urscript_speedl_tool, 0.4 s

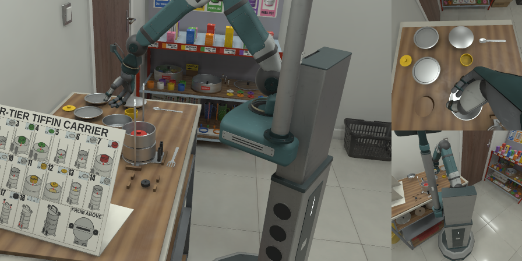R -278 596 1402, -66 66 -35, 41 71 57, 20, tips 15 28 125, 21 63 125, 4 63 125. Base. Camera 1620, 3 45 90, 100 -6 0

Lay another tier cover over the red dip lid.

speedl(in_tool([0.083, 0.092, 0.037, -0.12, 0.49, 0.78]), a=5)
rq_move(227)
set_thumb([0.000, 0.012, -0.003])
set_index([0.000, -0.005, -0.002])
set_middle([0.000, -0.003, -0.001])
set_base([0.000, 0.000, 0.000])
